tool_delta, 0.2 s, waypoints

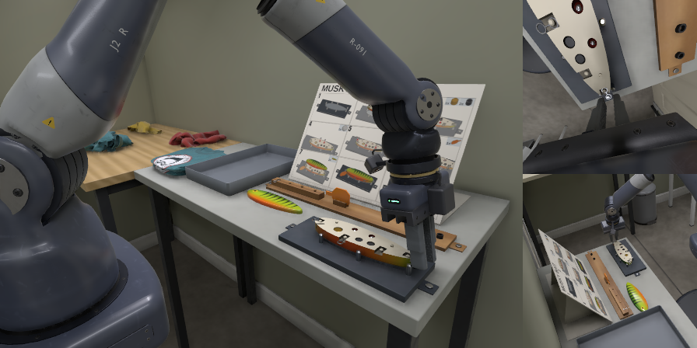R 226 287 401, 14 98 -15, 79 -2 61, 16. Base. Camera 332, -2 33 94, 100 6 0

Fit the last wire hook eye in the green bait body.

R504501486500500500500 B500500500
